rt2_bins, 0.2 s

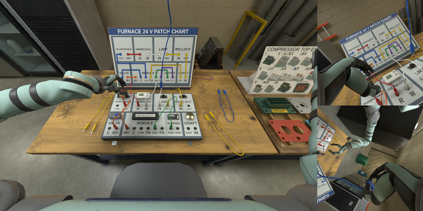R 505 -61 589, 72 51 -47, -57 82 1, 3, tips 15 28 90, 16 48 92, 6 38 53. L 478 172 207, 17 -35 -92, -98 -6 -16, 37, tips 12 -15 104, 20 -64 105, 5 -64 105. Base. Head 0 49. Camera 119 0 572, 58 0 -81, 0 -100 0

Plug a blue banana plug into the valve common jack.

0 128 128 128 128 128 128 255 128 128 128 128 128 128 128 128 128 128 128 128 128 128 128 140 128 128 128 128 128 128 128 128 128 128 128 128 128 128
